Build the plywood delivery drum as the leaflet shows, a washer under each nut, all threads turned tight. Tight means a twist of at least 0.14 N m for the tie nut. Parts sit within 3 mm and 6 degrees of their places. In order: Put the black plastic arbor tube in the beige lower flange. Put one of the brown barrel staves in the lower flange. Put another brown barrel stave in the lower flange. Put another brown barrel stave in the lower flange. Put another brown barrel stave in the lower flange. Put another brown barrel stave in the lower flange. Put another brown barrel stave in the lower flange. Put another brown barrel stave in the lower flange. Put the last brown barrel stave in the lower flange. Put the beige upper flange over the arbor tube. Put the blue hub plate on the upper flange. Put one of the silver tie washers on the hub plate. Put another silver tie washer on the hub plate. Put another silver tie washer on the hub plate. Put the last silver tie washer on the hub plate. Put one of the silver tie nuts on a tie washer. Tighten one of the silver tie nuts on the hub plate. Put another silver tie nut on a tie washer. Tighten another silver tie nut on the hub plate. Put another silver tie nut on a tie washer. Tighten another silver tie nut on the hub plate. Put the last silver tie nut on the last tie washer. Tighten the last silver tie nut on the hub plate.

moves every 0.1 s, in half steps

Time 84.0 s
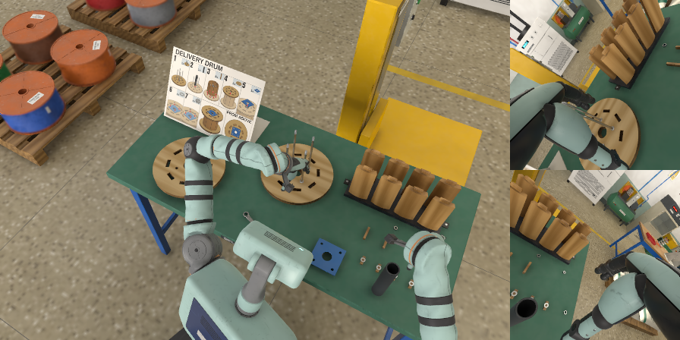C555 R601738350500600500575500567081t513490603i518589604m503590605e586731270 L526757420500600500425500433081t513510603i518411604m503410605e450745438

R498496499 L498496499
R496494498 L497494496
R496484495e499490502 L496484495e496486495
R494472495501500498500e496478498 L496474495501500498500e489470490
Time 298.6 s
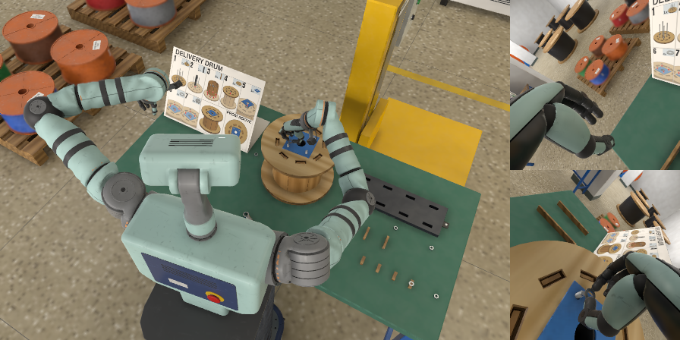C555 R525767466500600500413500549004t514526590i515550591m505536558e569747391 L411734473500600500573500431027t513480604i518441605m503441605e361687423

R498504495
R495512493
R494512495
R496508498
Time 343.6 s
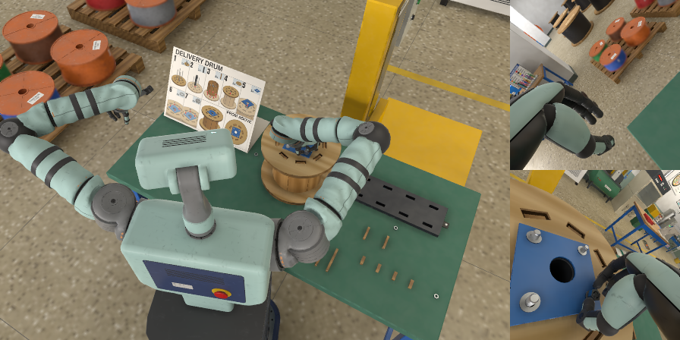C555 R539773458501600499589500546009t515524591i515555591m506537562e570696409 L390734462500600500583500445027t513480604i518441605m503441605e349687405

R501498498499388502500
R501498498501398503500t500502500i500497500
R503496499501438503500t500504500i500495500
Rt500504500
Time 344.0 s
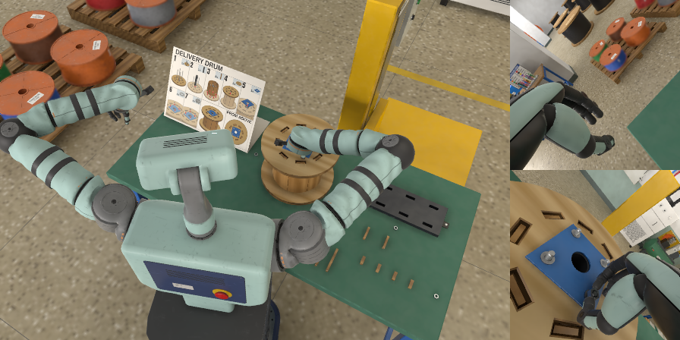C555 R539773458501600499546501589005t515526591i515552592m506537562e582695397 L390734462500600501583500445027t513480604i518441605m503441605e349687405

Ri500496500
R500498500502512501500t500500499i501498499
R500498500500550500500t501509495i502491495m500500498
R501498498500590500500t502517489i503485489m500500497
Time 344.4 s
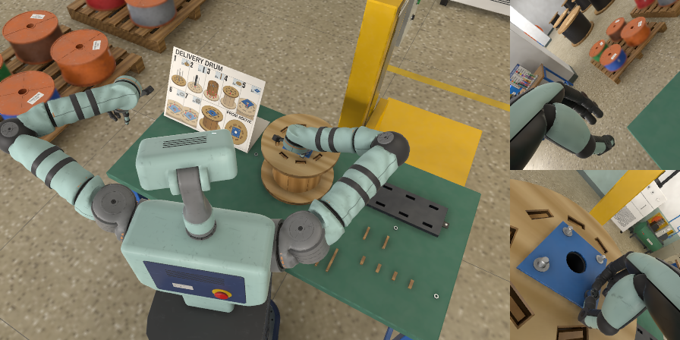C555 R539773458500600499567501574003t515527590i516548590m506537561e579695400 L390734462500600501583500445027t513480604i518441605m503441605e349687405

R499498497500608500500t503520487i504483488
R498496499501614498500t503518489i503486490m500500497
R499496497499616497500t503515492i502487493
R499496497499616497500t502513494i502489495m500500497e448528541
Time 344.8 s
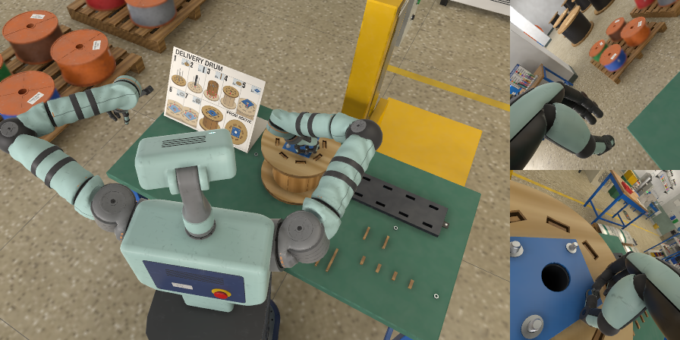C555 R539773457500600499600500508001t514529589i516548590m506537558e566697412 L390735462500600500583500445027t513480604i518441605m503441605e349687405

R499496497501616498500
R499498497500616500500t503511495i502490495m500500497
R499498497500614500500t503509496i501492496
R499498497500614500500t503507497i499493497m500500498
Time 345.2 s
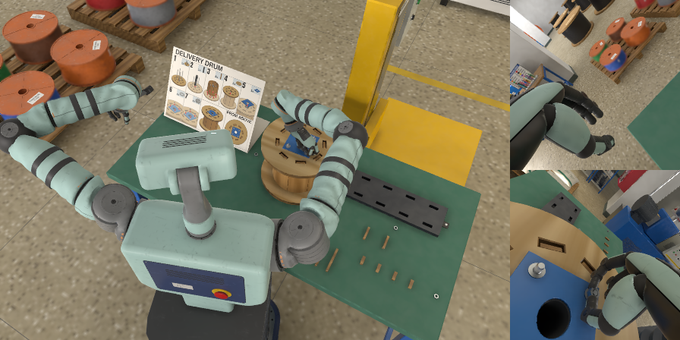C555 R538773457500600500562500421001t513529590i519548591m506537554e559705417 L390734462500600501583500445027t513480604i518441605m503441605e349688405

R500498500500616500500t503502499i496497498m500500498
R500498500500616500500i498497498m500501498e516558495
R498498499500614500500m500501499
R499500497500614500500t501505498i501494497
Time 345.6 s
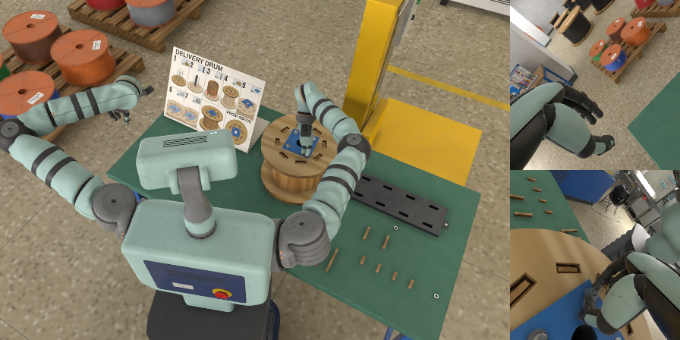C555 R538773458500600500478500402003t516528590i515550591m506538553e563716415 L390734462500600501583500445027t513480604i518441605m503441605e349687405

R501500498500612500500t501507497i502492496
R500498500500612500500t501509496i502491496
R501498498500614500500t501510495i502491495
R501498498499614502500i501490495e545590431
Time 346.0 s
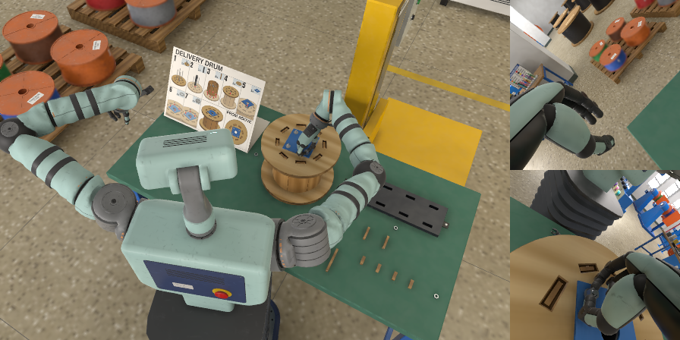C555 R538773458501600499411501454002t515528590i517548591m506538553e575732404 L390734462500600500583500445027t513480604i518441605m503441605e349687405

R501498498502614501500
R501498498502614501500t501509496i500492496
R501498498502614501500e511582429
R501498498500614500500t501508497i501493497
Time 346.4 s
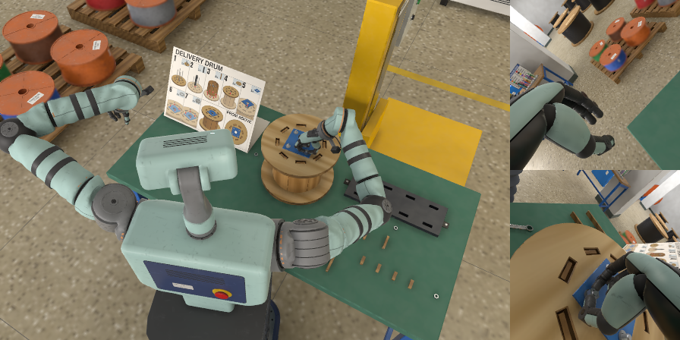C555 R539773458501600499408501539002t515528590i515548591m506538553e581751388 L390734462500600500583500445027t513480604i518441605m503441605e349687405

R501498498501612498500
R501498498503604499500t501506498i501495498e488548462
R499498497504564502500t500502499i500498499
R498498499502520501500t500500499i500501500
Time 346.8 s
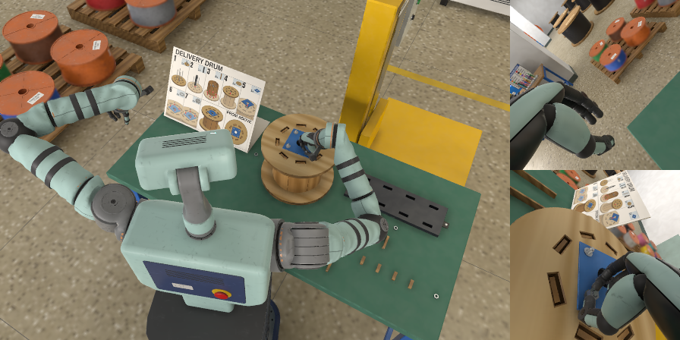C555 R539773458500600500447500585004t515527591i515549592m506538553e579761380 L390734462500600500583500445027t513480604i518441605m503441605e349687405

Rt500499500
Rt500499500i500502500
Rt500498500i500502500
Rt500497499i500503499
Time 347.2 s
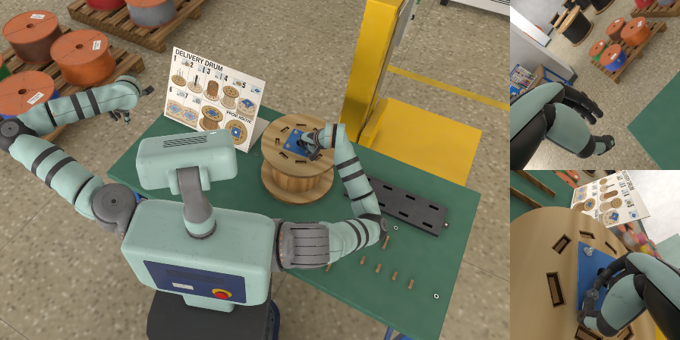C555 R539773458500600499447501585006t515525591i515551591m506538553e579761380 L390734462500600500583500445027t513480604i518441605m503441605e349687405

Rt500497500
Rt500498500i500502500
R499498497500474500500t500501500i500502501m500499504
R499498497500428500500i499502501m500498506
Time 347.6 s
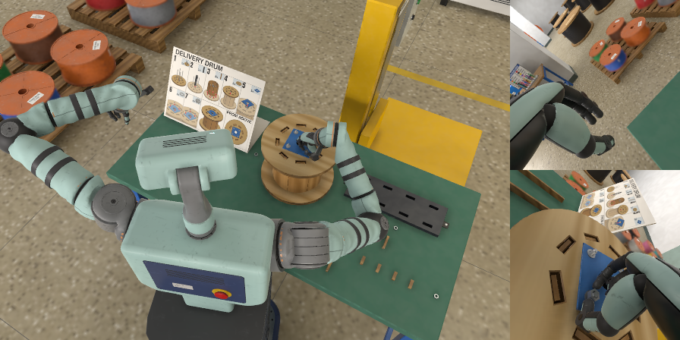C555 R538774458500600499434501575010t515523590i515554591m506537555e579760380 L390734462500600500583500445027t513480604i518441605m503441605e349687405

R501498498500396500500m500499507
R501496498499386502500m500500505
R499496497499386502500m500501504e492430568
R499496497499386502500
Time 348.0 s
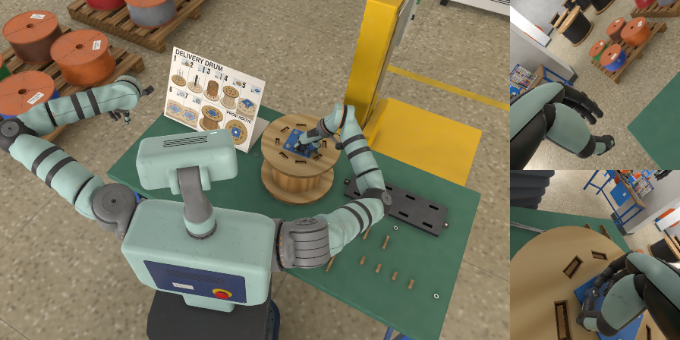C555 R538774458500600499400500498009t515524590i515554591m506537561e581747391 L390734462500600500583500445027t513480604i518441605m503441605e349687405

R497496496500386500500
R497494496502386501500
R500494496500386500500
R502496496500386500500
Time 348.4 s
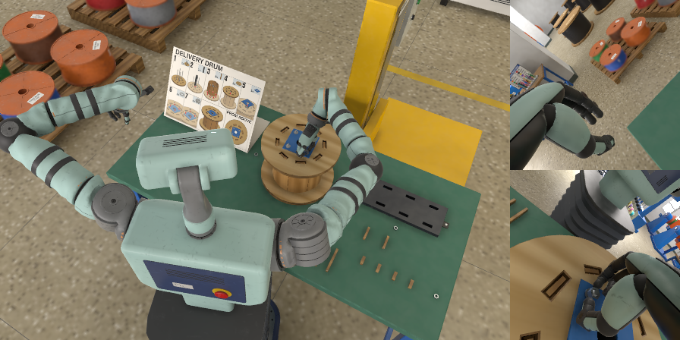C555 R538774458500600499429499429009t515524590i515555592m506537562e573728407 L390734462500600500583500445027t513480604i518441605m503441605e349687405

R499496497500386500500
R500496496501386498500
R501496494501386498500t499500500
R503496495501384498500e463450519
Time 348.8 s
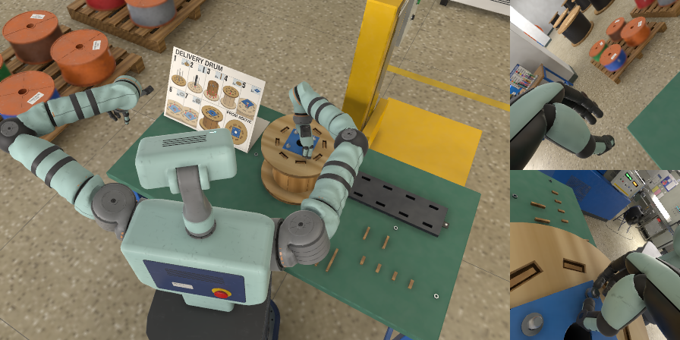C555 R538773458499600499519500402009t515524590i514555592m506537562e561712416 L390735462500600500583500445027t513480604i518441605m503441605e349687405

R502496496501384498500
R502498496500384500500
R504498497500386500500e509466491
R504498497500386500500
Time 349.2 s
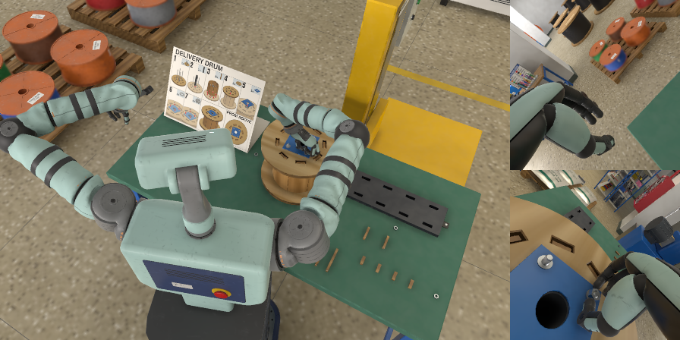C555 R539773458500600499583500444009t514524590i514555592m506537562e560703416 L390735462500600500583500445027t513480604i518441605m503441605e349687405

R502498496500386500500
R502498496500386500500
R503496499501388503500
R503496499501388503500e563488451
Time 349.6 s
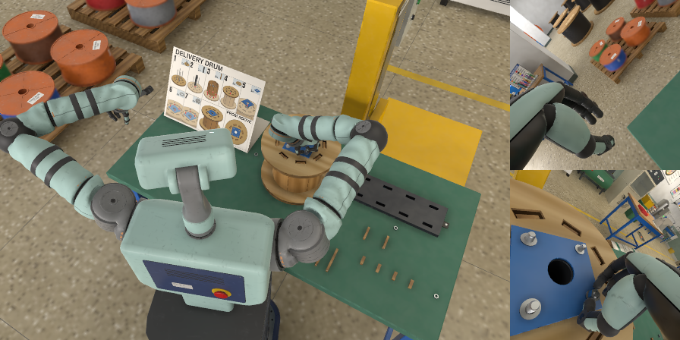C555 R539773458500600499592500539009t514524590i514555592m506537562e568696410 L390734462500600500583500445027t513480604i518441605m503441605e349687405

R503498499501388503500
R503498499499388502500
R503496499502414501500t501505500i501495500
R501498498501462503500
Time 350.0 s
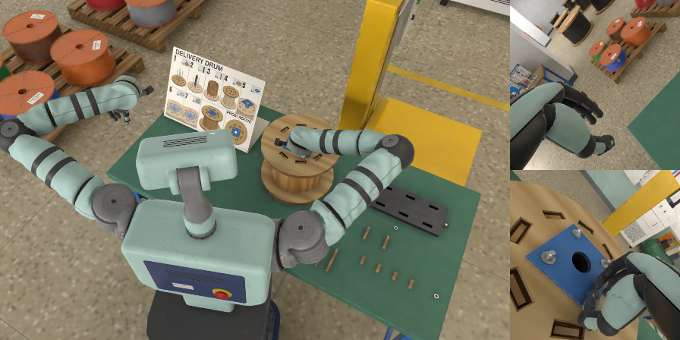C555 R539773458501600499544500590006t515526590i515552592m506537562e582695397 L390734462500600501583500445027t513480604i518441605m503441605e349687405

R500498500501494503500i500495500
Rt500500499i500499499
R500498500500530500500t501508495i502492494m500500498
R503498499500574500500t502517490i503485489m500500497
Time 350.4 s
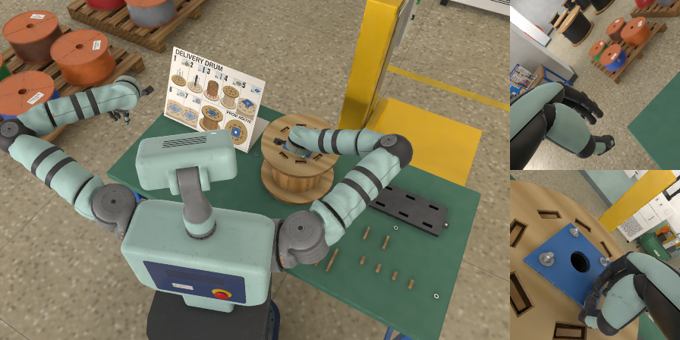C555 R539773458500600499552501586004t514527590i516549591m506537562e581696398 L390734462500600500583500445027t513480604i518441605m503441605e349687405

R501498498500602500500t503520488i504483488
R499496497501614498500i503485490m500500497
R501496498501616498500t503517491i502486492
R501496498501616498500t503516492i502487493m500500497
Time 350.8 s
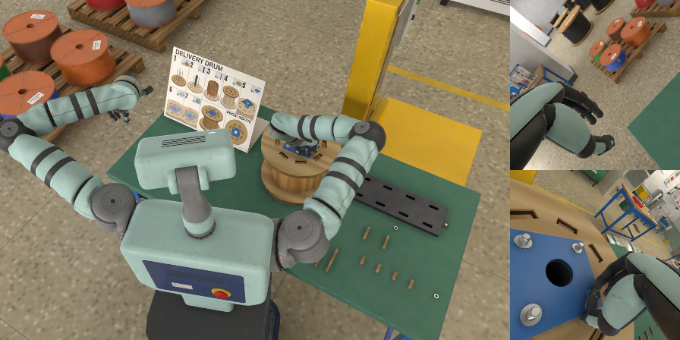C555 R539774457500600500599500510001t513529589i516548590m506537558e568697410 L389735462500600500583500445027t513480604i518441605m503441605e349687405

R499496497498616499500t503515492
R499496497498616499500t504513493i502489494m500500497e458536530
R501498498500616500500t504511495i501491495
R499498497501616498500t504509496i501492496m500500498
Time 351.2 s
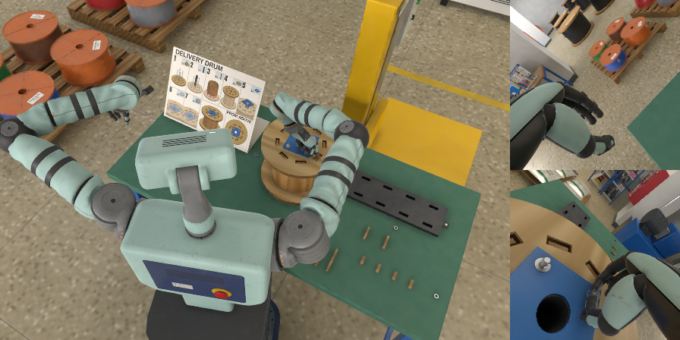C555 R539773457500600500571500430001t514529590i517548591m506537555e560704416 L390734462500600500583500445027t513480604i518441605m503441605e349687405

R499498497501616498500t503507497i501494497m500500498
R498498499500616500500t502503498i498497498m500500498
R498498499499616502500t502504498i499496498m500501498e522558491
R501498498500616500500t502505498i501494497
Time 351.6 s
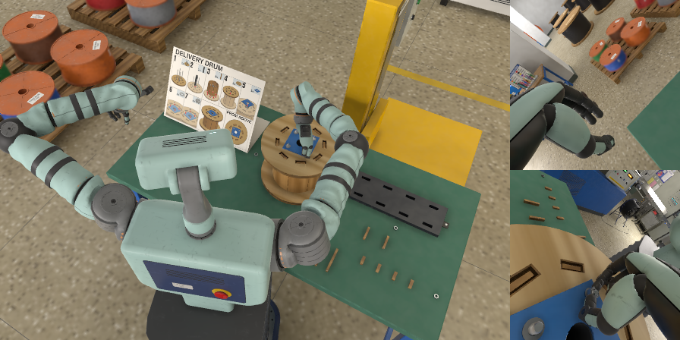C555 R538773458500600500502500400003t515529590i515550591m506537553e561714416 L390734462500600501583500445027t513480604i518441605m503441605e349687405

R501498498500616500500t501508497i502491496m500501500
R498498499500616500500t501509496i502490495
R501500498499614502500
R501498498499614502500t501510495i501490495e549590435
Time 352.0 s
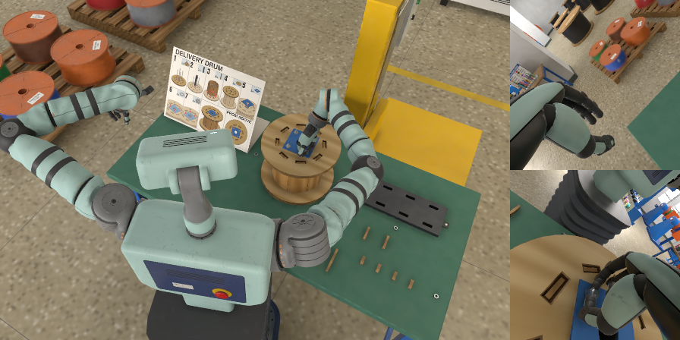C555 R538774458501600500424500435002t515529590i517549591m506538552e573729407 L390734462500600500583500445027t513480604i518441605m503441605e349687405

R501498498500616500500t501509496i500491496
R501498498500616500500i500492496
R501498498502616501500
R500500500502616501500t501508497i501493497e506580431
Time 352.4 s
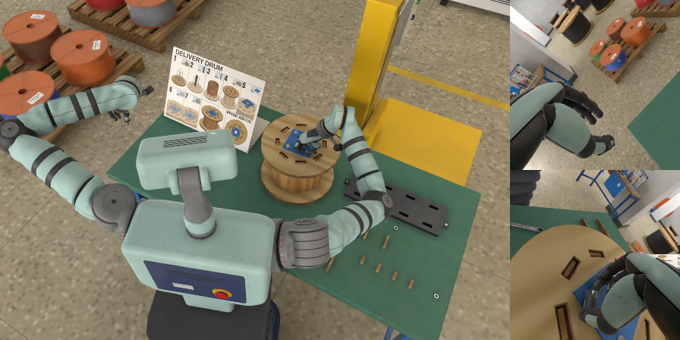C555 R539773458501600499401502517003t515528590i515548591m506538553e581748390 L390734462500600500583500445027t513480604i518441605m503441605e349687405

R501500498502614501500t501507497i501494497
R501498498502614501500
R501498498502588501500t501504498i501497498
R500498500502540501500t500501500i500499500
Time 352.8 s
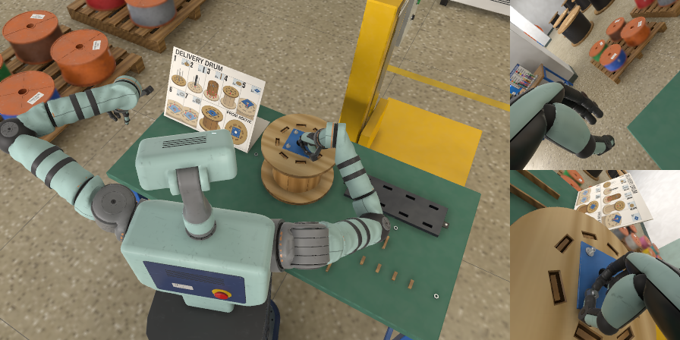C555 R539773458500600500446501584003t515528590i515549591m506538553e580759380 L390734462500600500583500445027t513480604i518441605m503441605e349687405

Rt500499500i500501500
Rt500499500i500502500
Rt500498500i500502500
R499498497t500498500i500503500
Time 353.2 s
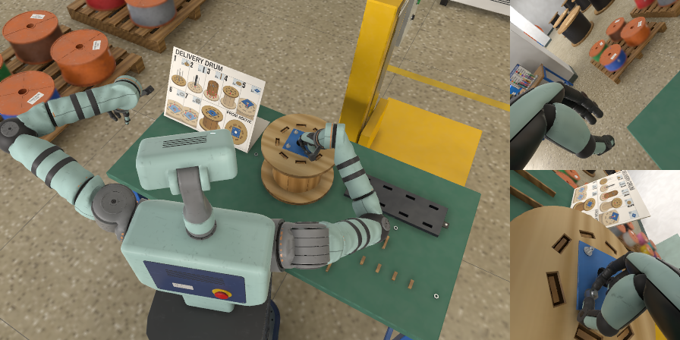C555 R539774458500600500447500585007t515525591i515551591m506538553e580760380 L390734462500600500583500445027t513480604i518441605m503441605e349687405

Rt499497500i499503500
hold
R499498497500478500500t500500499m500499502
R499498497500432500500t500501500i500501500m500499506e502480521
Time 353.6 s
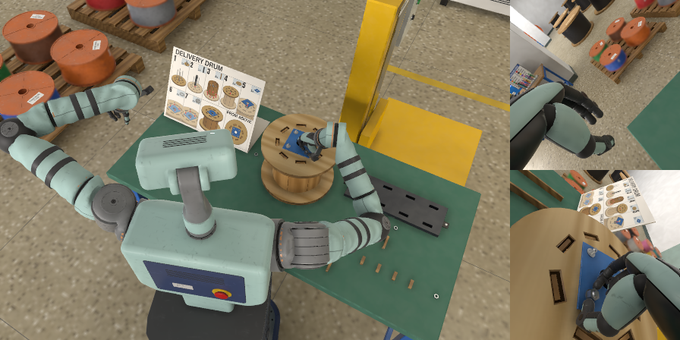C555 R539774458501600499435501576010t515523590i515553591m506538554e580759380 L390734462500600501583500445027t513480604i518441605m503441605e349687405

R499498497499398502500i500501500m500498506
R498498499499388502500m500499506
R498496499500386500500
R499496497500386500500i500501501
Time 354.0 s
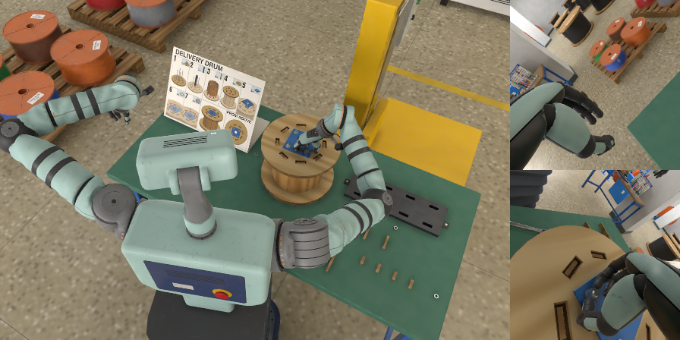C555 R538774458501600500400501500008t515524591i515554591m506536560e581747391 L390734462500600500583500445027t513480604i518441605m503441605e349687405

R499496497499386502500e468422576
R497496496499386502500
R498496495500386500500
R500496496501388498500
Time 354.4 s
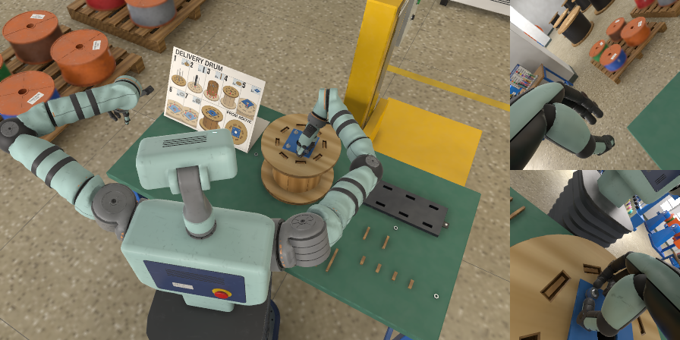C555 R538774458499600500436499423009t515524591i515554592m506536561e573729407 L390734462500600500583500445027t513480604i518441605m503441605e349687405

R500496496501388498500i499501501
R503496495501386498500i499501500
R503496495499386497500
R503498495499386497500
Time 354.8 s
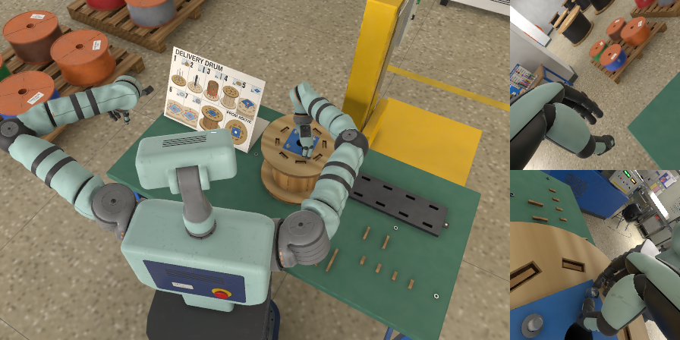C555 R538774458499600499517500401009t515524591i514555592m506536561e561713416 L390734462500600500583500445027t513480604i518441605m503441605e349687405

R504498497501384498500m499500501e478458509
R505496496501384498500
R505496496500386500500
R504498497500388500500m500500501
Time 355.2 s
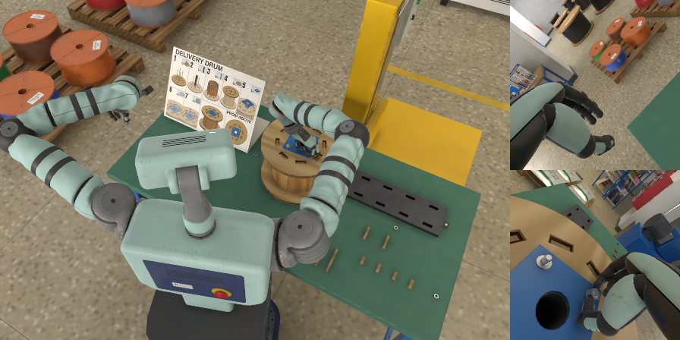C555 R539774457500600499587500451009t515524591i514555592m505536561e560703416 L390734462500600500583500445027t513480604i518441605m503441605e349687405

R503498499500388500500i500499500
R503498499500386500500e539474473
R504498497502388501500
R502496496501388503500
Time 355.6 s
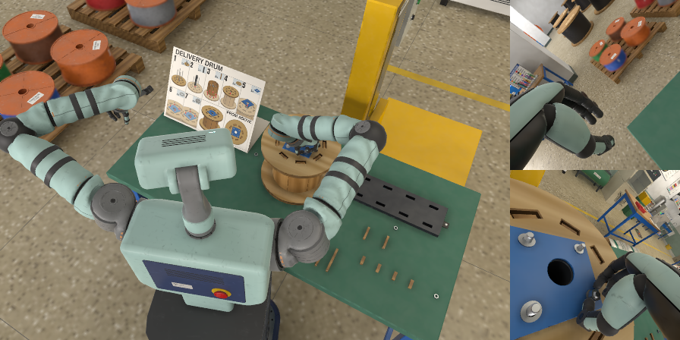C555 R539774458500600499593500536009t515524591i514555592m505536562e568697410 L390734462500600500583500445027t513480604i518441605m503441605e349687405

R501498498499388502500
R503498499501388503500
R503496499501410503500t500505500i501495500
R503496499502458501500
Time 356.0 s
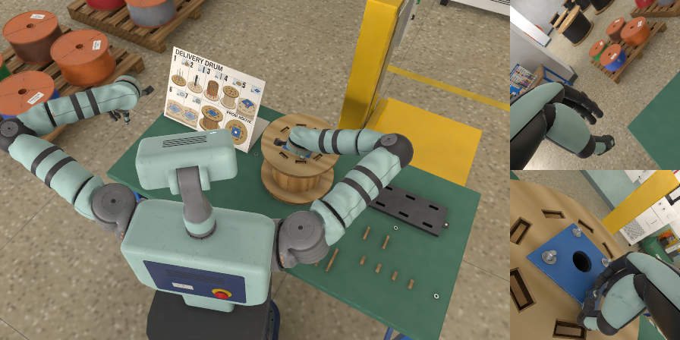C555 R539773458501600499545500589006t515526591i515552592m505536562e581695398 L390734462500600500583500445027t513480604i518441605m503441605e349687405

Ri501495500
Rt500499499i500499499
R500498500499526502500t501507495i501492495m500500499
R501498498499568502500t502516490i503485490m500500497
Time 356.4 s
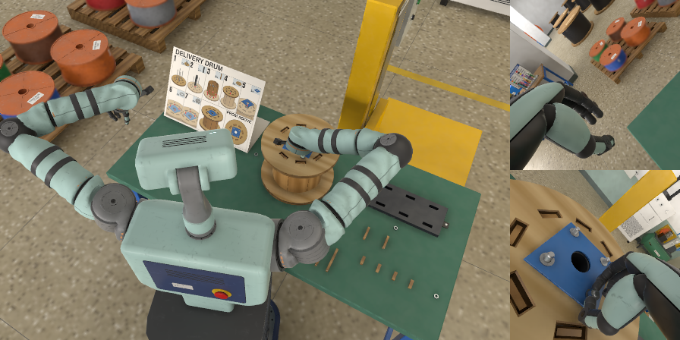C555 R539774458500600499558501582002t515528590i515549590m505536562e581695398 L390734462500600500583500445027t513480604i518441605m503441605e349687405

R501498498500600500500t503520487i504482487
R499496497501612498500t503518490i504484490m500500497
R499496497501616498500t503515492i503487493m500500497
R499496497499616497500t502514493e443526545
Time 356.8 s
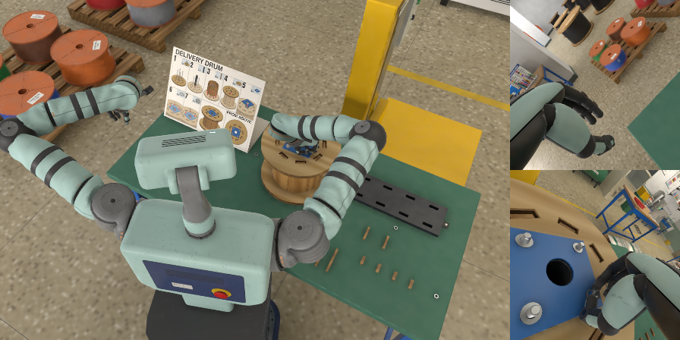C555 R539774457500600500599501511001t514529590i515548590m505536558e568697410 L390734462500600500583500445027t513480604i518441605m503441605e349687405

R499496497499616497500t502513494i502488494m500500497
R499498497500616500500t502511494i502489494
R499498497500616500500t502509495i501491495m500500497
R499498497499616497500t503507496i500493496
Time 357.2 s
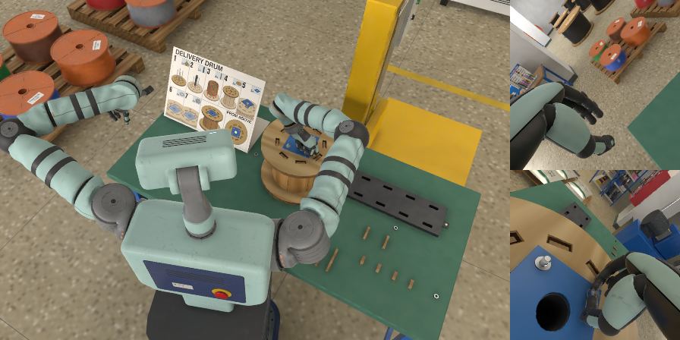C555 R539774457500600500572500431001t514529590i515548591m505536554e559704416 L390734462500600501583500445027t513480604i518441605m503441605e349687405

R499498497501616498500t503503498i500496498m500500498
R498498499500614500500t502505498i501495498m500501499e511556497
R498498499500614500500t501507497i501493497
R498500499500614500500t501509496i501490495m500501499
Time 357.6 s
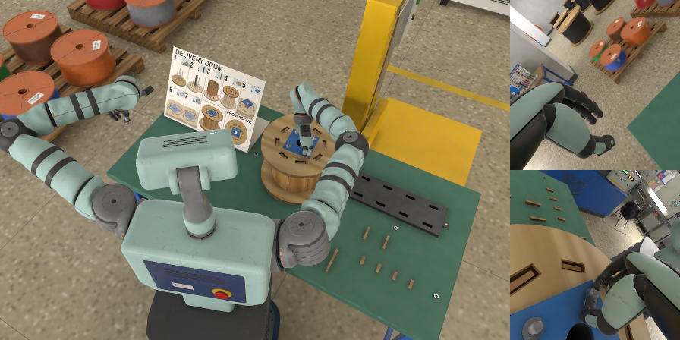C555 R538774457500600500503500400002t515528590i516549591m505537553e561714416 L390734462500600501583500445027t513480604i518441605m503441605e349687405

R498500499500614500500
R498500499500614500500
R500500500500614500500t501509496
R500500500502614501500
